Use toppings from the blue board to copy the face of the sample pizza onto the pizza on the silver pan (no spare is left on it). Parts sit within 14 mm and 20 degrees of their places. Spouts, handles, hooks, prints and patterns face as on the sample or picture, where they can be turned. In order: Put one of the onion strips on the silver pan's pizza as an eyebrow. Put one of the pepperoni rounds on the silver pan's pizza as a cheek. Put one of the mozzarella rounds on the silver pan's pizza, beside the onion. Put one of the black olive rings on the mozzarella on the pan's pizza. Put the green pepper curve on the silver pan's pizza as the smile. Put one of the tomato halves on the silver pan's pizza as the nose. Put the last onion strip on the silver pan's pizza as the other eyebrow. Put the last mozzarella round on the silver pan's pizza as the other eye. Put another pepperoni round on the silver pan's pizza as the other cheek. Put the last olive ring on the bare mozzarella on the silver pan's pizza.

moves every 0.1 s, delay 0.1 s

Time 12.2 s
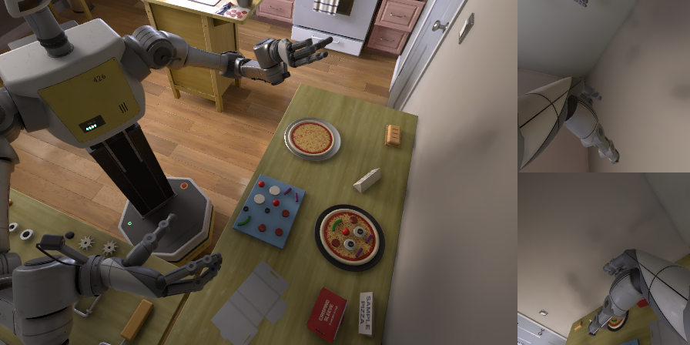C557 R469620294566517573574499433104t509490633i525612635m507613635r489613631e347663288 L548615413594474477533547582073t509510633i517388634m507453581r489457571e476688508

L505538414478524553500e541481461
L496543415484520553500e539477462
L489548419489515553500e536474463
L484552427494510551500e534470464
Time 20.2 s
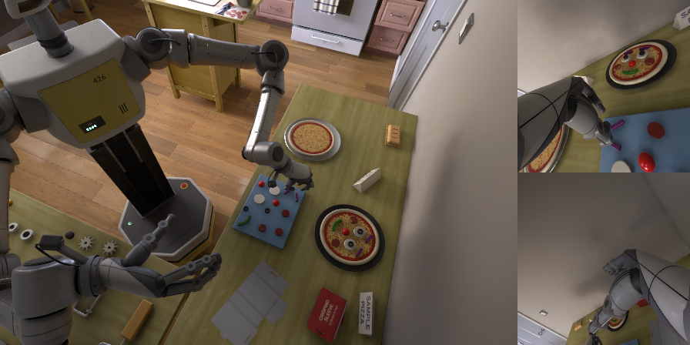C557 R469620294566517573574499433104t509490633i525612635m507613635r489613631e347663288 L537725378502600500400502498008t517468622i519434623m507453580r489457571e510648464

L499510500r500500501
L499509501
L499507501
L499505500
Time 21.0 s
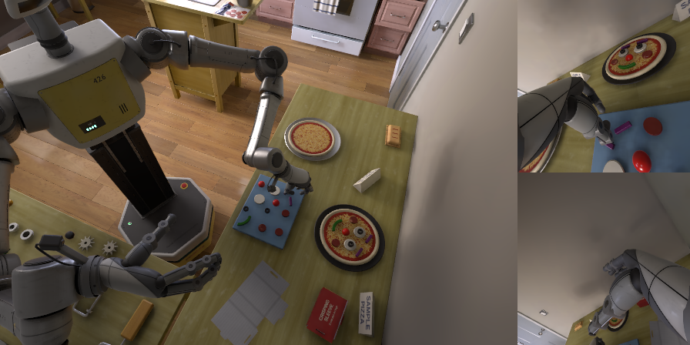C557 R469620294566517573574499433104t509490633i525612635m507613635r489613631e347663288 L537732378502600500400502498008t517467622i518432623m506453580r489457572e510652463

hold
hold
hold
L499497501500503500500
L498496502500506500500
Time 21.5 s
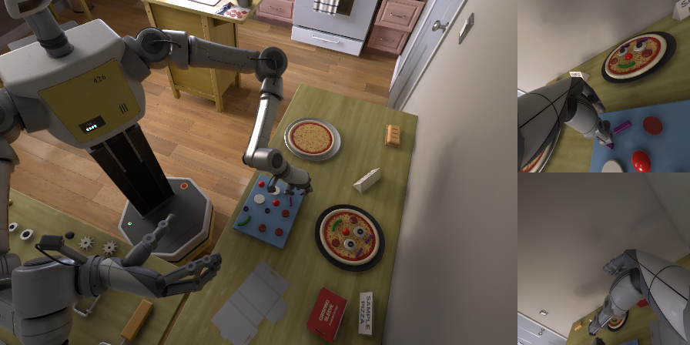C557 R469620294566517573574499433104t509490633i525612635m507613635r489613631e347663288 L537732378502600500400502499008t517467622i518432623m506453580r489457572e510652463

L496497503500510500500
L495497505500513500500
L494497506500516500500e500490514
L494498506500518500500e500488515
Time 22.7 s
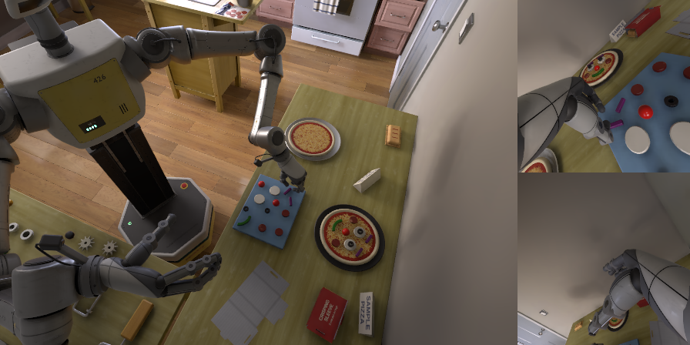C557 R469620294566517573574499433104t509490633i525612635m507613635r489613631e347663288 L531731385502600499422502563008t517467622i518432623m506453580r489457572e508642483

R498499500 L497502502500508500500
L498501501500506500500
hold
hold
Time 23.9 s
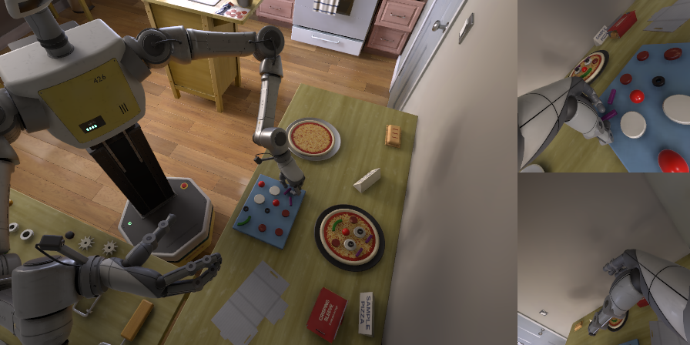C557 R469620294566517573574499433104t509490633i525612635m507613635r489613631e347663288 L531739386502600499431502572008t517467622i518432623m506453580r489457572e507646483

L498506501
hold
hold
Lt500497500i500503500m500500499r500500498
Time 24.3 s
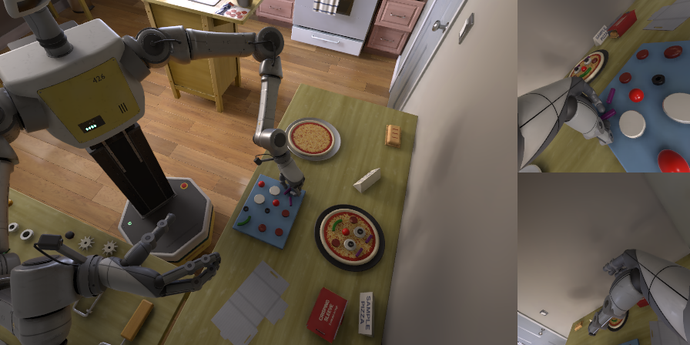C557 R469620294566517573574498433104t509490633i525612635m507613635r489613631e347663288 L531739386502600498431502572008t517467621i519432623m506453580r489457572e507646483

Lt500494499i500506499m501500497r500500497
Lt500492498i501507498m501500496r500500497
L498502501t500495499i501504499m500500496r500500497
L498498501t500499501i500501501m500500497r500500497
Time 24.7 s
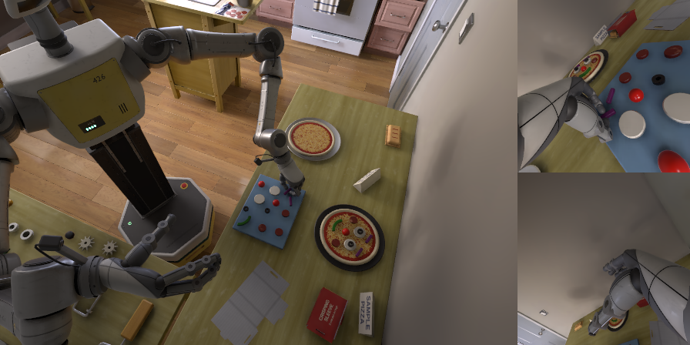C557 R469620294566517573574499433104t509490633i525612635m507613635r489613631e347663288 L531740386502600498431502572000t518461620i519437621m507453577r489456569e507646483

L498497501t499503502i499497502m500500497r500500497
Lt499502502i499498502m500499498r500499497
L499496501t500501501i500499501r500499499
L499494500m500500501r500499501
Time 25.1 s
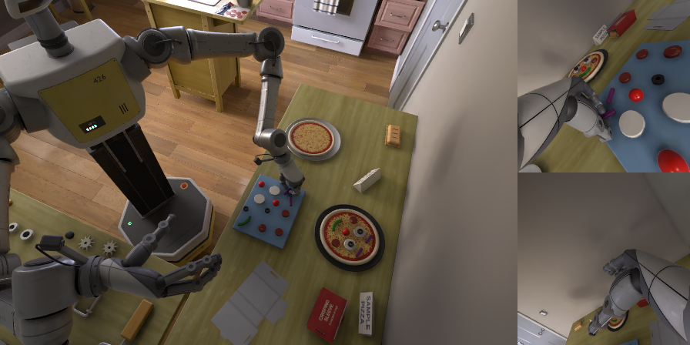C557 R469620294566517573574499433104t509490633i525612635m507613635r489613631e347663288 L530739386502600499431502572002t518462622i519436623m507453573r489456565e507646483

L499492500t500499500i500501500m500500502r500500502
L499491500
L498489500t501498500i500502501m500500506r500501505
L498488500t500496500i500504501
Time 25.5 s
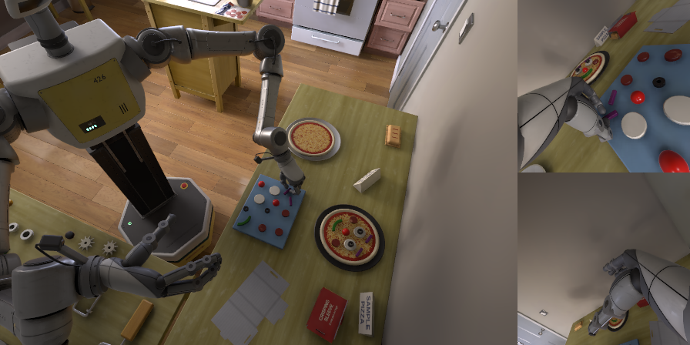C557 R469620294566517573574499433104t509490633i525612635m507613635r489613631e347663288 L531736386502600499431502572001t518462622i519436623m507453575r489456567e507643484

L499489501t501496500
L499490501t501496500i501505500
Lt501496500i501506499
L499497500t500500501i500501499
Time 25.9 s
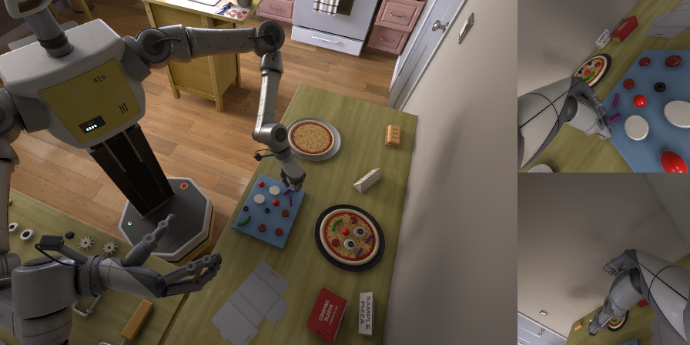C557 R469620294566517573574499433104t509490633i525612635m507613635r489613631e347663288 L530732386502600499431502572000t518457622i519441624m507453580r489456571e507641484

Lt500498500i500502499m500500499r500500499
Lt500498499i500502499m500500498r500500498
Lt500499499i500501500
Lt499504500i499496500m499500500r500501500
L498498500t499509500i499491500m499500502r500500502
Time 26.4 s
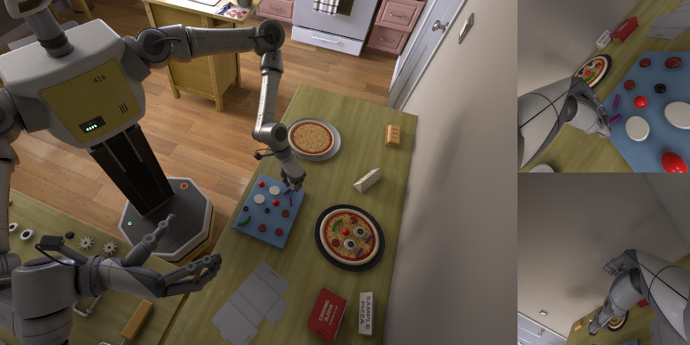C557 R469620294566517573574499433104t509490633i525612635m507613635r489613631e347663288 L531732386502600499431502572000t518457622i519442624m507453578r489457569e507641484

Lt499510500i499490500m500500502
Lm500500501
hold
hold
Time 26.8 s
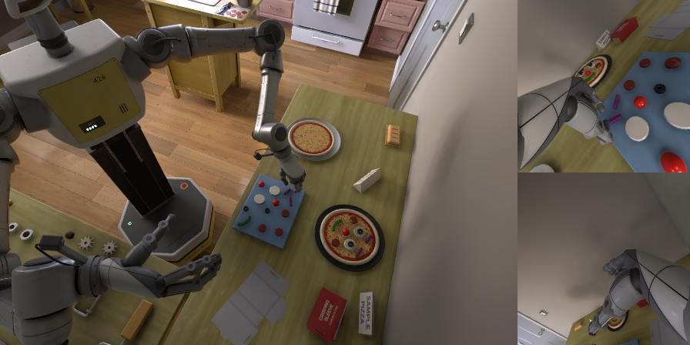C557 R469620294566517573574499433104t509490633i525612635m507613635r489613631e347663288 L530732386502600499431502572008t517467622i518432624m507453580r489456571e507641484

hold
L498503500499501500500
L498508500
L498511500
L498510500
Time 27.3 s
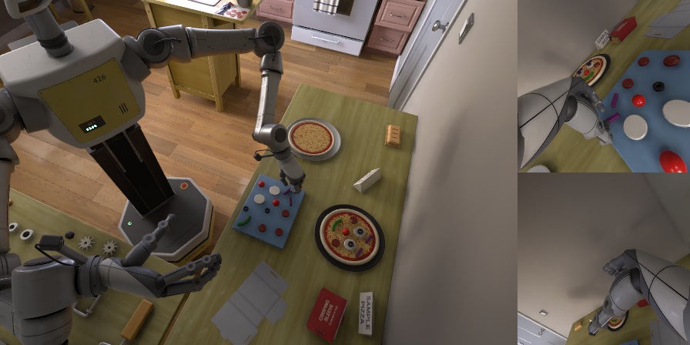C557 R469620294566517573574499433104t509490633i525612635m507613635r489613631e347663288 L530735386501600498432502573008t517467622i518432624m507453580r489456571e507643484

L498509500
L499508500
L499505500
L499503500
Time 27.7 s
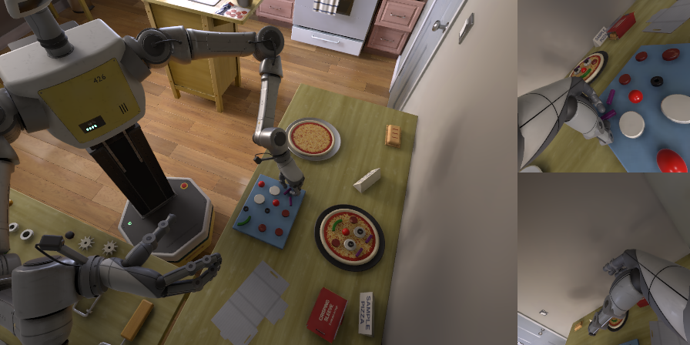C557 R469620294566517573574499433104t509490633i525612635m507613635r489613631e347663288 L530739386501600498432502573008t517467622i518432624m507453580r489456571e507646484

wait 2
Lt500499500i500501500
Lt501496500i500504500
hold
Lt501496500i500504500
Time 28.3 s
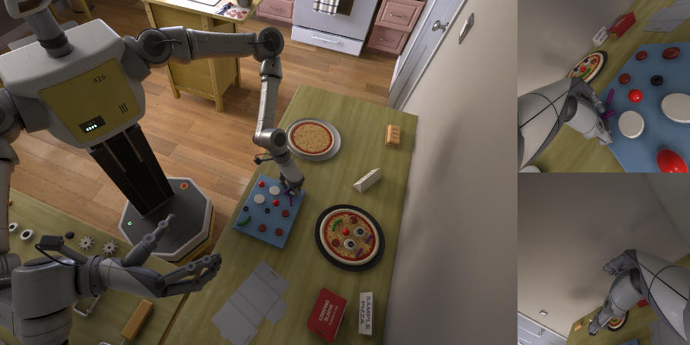C557 R469620294566517573574499433104t509490633i525612635m507613635r489613631e347663288 L530739386501600498432502573005t517465622i519434623m507453580r489456571e507646483

Lt501496500i501504500
Lt501496500i501504500
Lt500496500i500504500
Lt500499500i500501500
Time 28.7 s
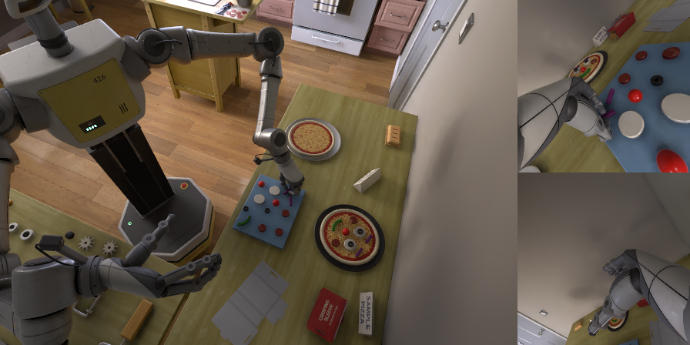C557 R469620294566517573574499433104t509490633i525612635m507613635r489613631e347663288 L530739386501600498432503573000t518461622i519437623m507453580r489456571e507646483

Lt500499499m500500498r500500498
L499498501m500500497r500500497
L499495500t500498499i500502499
L499492500m500500498r500500498
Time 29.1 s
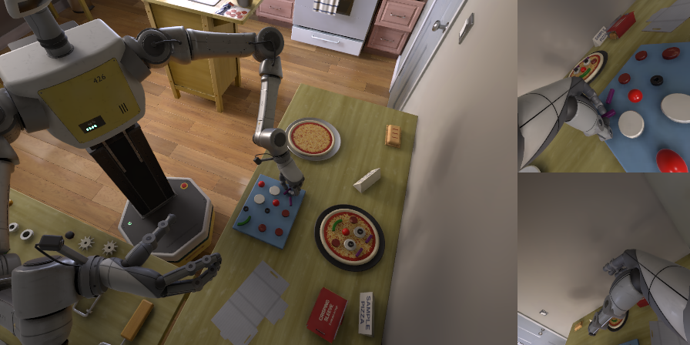C557 R469620294566517573574499433104t509490633i525612635m507613635r489613631e347663288 L530739386501600498432502573000t518461622i519437624m507453578r489456569e507646484

L498490500
L498489500
L499488500
L499488500
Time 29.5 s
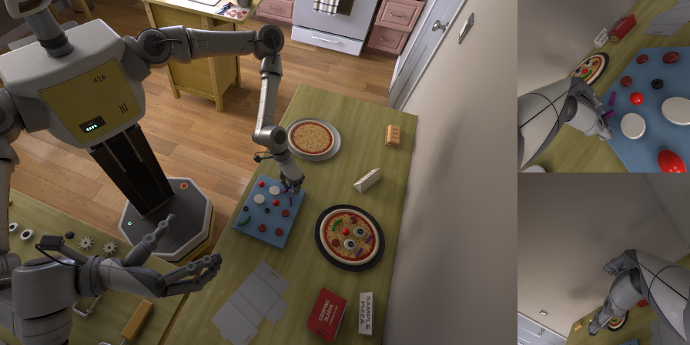C557 R469620294566517573574499433104t509490633i525612635m507613635r489613631e347663288 L530735386501600498432502573000t518461622i519437623m507453576r489456568e507643484

L499490500
L499494500
hold
hold
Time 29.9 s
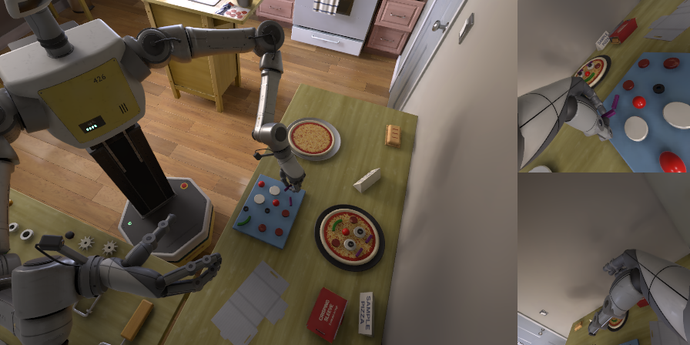C557 R469620294566517573574499433104t509490633i525612635m507613635r489613631e347663288 L530732385501600498432502573000t518461622i519437623m507453576r489456568e507642485

L500491503
L503483507
L510478518500499500500
L518478529500498500500e495474518
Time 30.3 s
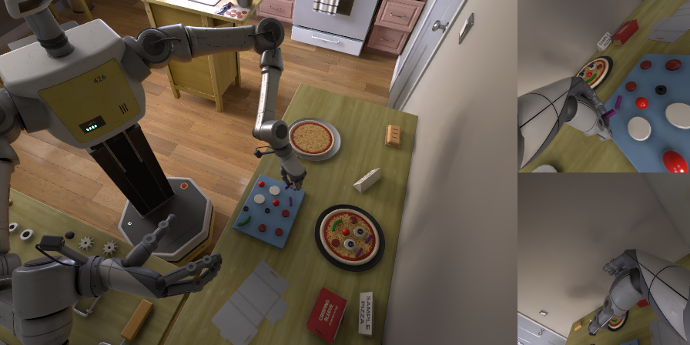C557 R469620294566517573574499433104t509490633i525612635m507613635r489613631e347663288 L531728387502600498432503573000t518461622i519438623m507453576r489456568e506637488

L524483539500498500500e492473522
L528488544500498500500
L530494546
L530498546500498500500
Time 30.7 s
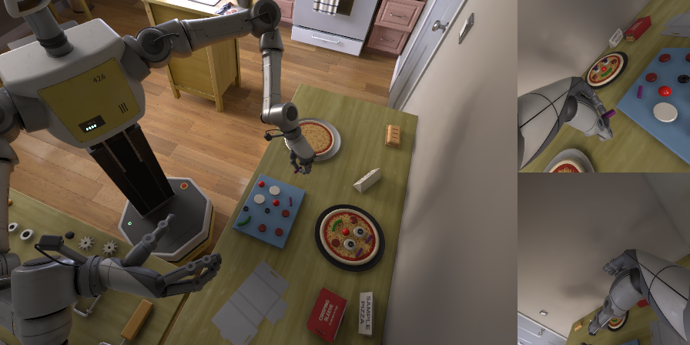C557 R469620294566517573574498433104t509490633i525612635m507613635r489613631e347663288 L543722404502600498429503571000t518461622i519438623m507453576r489456568e502626499

L530499546501498500500
L529501547501498500500
L528504545500498500500
L527508542500498499500
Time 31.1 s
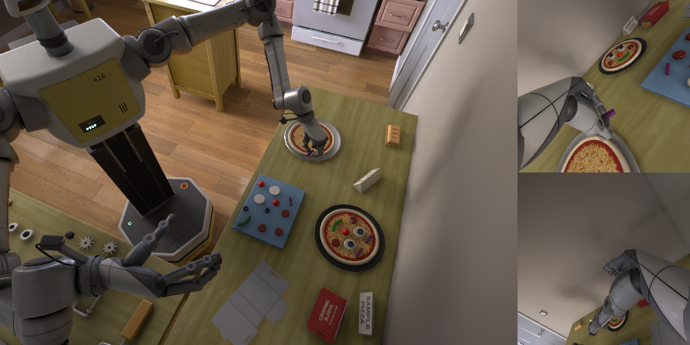C557 R469620294566517573574499433104t509490633i525612635m507613635r489613631e347663288 L557722424501600499428502569000t518461622i519438623m507453576r489456568e498622505

L523513535500498499500
L517516527
L509517517500499500500
L503515508
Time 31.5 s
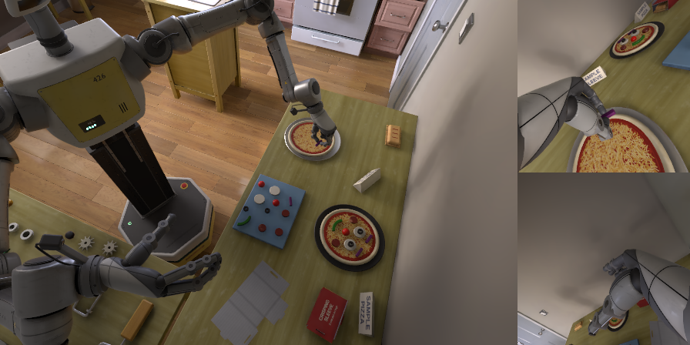C557 R469620294566517573574499433104t509490633i525612635m507613635r489613631e347663288 L566728438501600498426502567000t518461622i519438623m507453576r489456568e498626506

L500508503
hold
hold
hold
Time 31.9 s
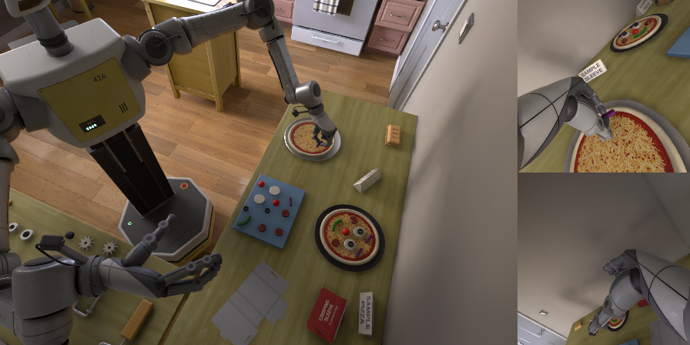C557 R469620294566517573574499433104t509490633i525612635m507613635r489613631e347663288 L567732439501600498426502567000t518461622i519438623m507453576r489456568e498628506

hold
hold
L498504500
L498509501
L498513501
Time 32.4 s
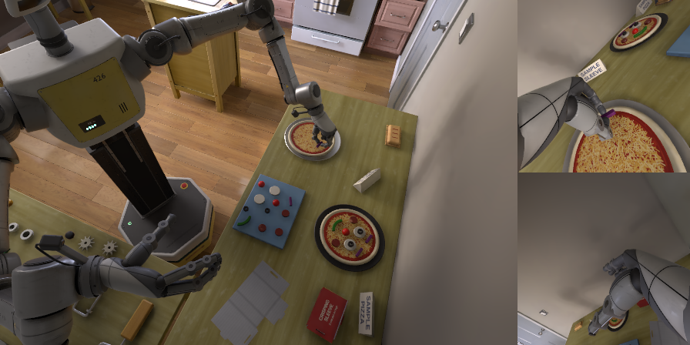C557 R469620294566517573574499433104t509490633i525612635m507613635r489613631e347663288 L567734439501600499426502567000t518461622i519438623m507453576r489456568e498630506

L498512501
L498510501
L498506501t500499500
L498502499i500501500
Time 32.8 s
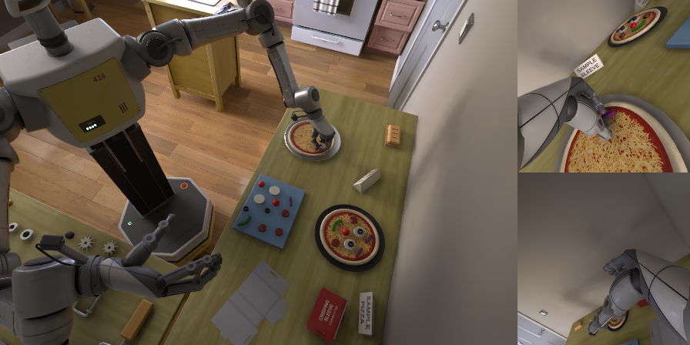C557 R469620294566517573574499433104t509490633i525612635m507613635r489613631e347663288 L567739439501600498426502567000t518461622i519438623m507453576r489456568e498635506

L498500500t500501500i500499500
hold
Lt500501500i500499500
Lt500501500i500499500
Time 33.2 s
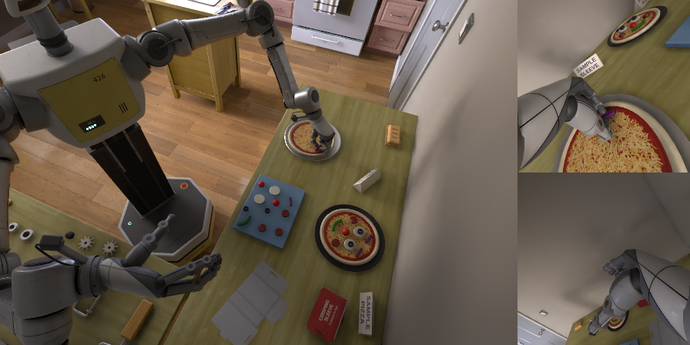C557 R469620294566517573574499433104t509490633i525612635m507613635r489613631e347663288 L567739439501600498426502567001t518462622i519436624m507453576r489456568e498635506

Lt499503500i499497500
Lt499504500i499496500m500500501r500500501
Lm500500502r500500502
Lr500500503
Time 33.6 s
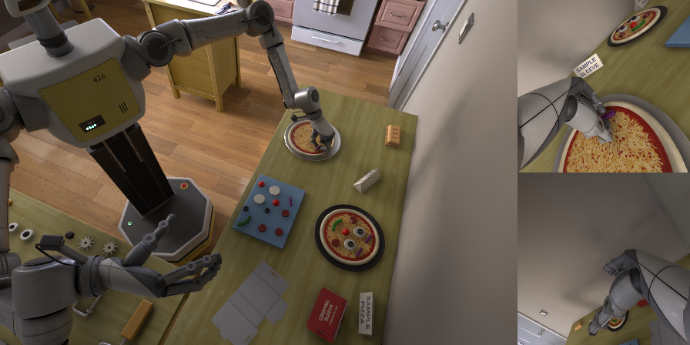C557 R469620294566517573574499433104t509490633i525612635m507613635r489613631e347663288 L567739439501600498426502567006t517465622i518433624m507453577r489456569e498635506

Lt500501500m500500502
Lt500501500m500500502
Lr500500501
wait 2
L498491500t499504500i499497500
L498481499t499507500i499493500
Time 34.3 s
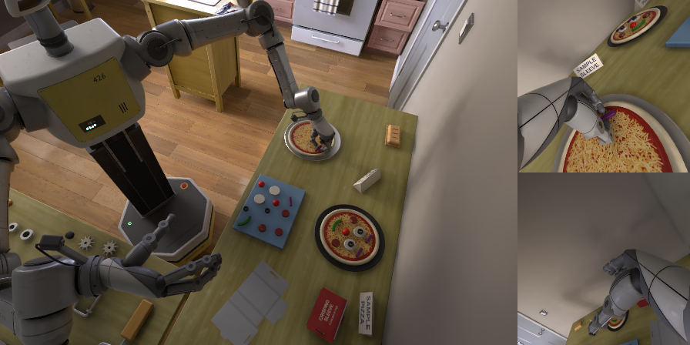C557 R469620294566517573574499433104t509490633i525612635m507613635r489613631e347663288 L567739439501600498426502567008t517467622i518432624m507453580r489456571e498634506

L494471492500501500500t499509500i499491500
L489466482500503500500
L483471469500505500500
L477480458500506500500e508488484
